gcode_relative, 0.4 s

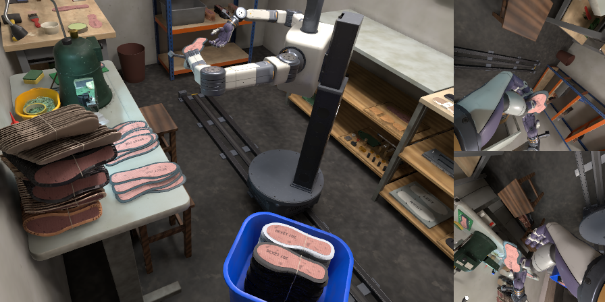R 607 -155 908, 29 96 3, 12 0 -99, 34, tips 15 23 124, 21 71 126, 4 72 126, -13 73 122, -28 75 109. L 608 98 916, 44 -89 13, -20 4 98, 0, tips 15 -38 124, 21 -54 125, 5 -51 125, -12 -48 121, -27 -50 109. Base. Camera -236 1547 1706, 29 -70 -65, -90 -43 6

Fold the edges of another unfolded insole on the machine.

T1 G91 G1 X25.9 Y29.9 Z-1.6 A1.0 B0.9 C4.4 S17.7
T1 M100 (thumb) 0.2 5.0 0.1
T1 M100 (index) 0.0 -8.5 -0.1
T1 M100 (middle) 0.0 -7.8 -0.1
T1 M100 (ring) 0.0 -6.5 0.0
T1 M100 (little) 0.4 -7.2 0.0
T2 G91 G1 X0.0 Y0.0 Z0.0 A0.0 B0.0 C0.0 S0.3
T2 M100 (thumb) -0.4 0.3 1.7
T2 M100 (middle) 0.2 1.0 0.0
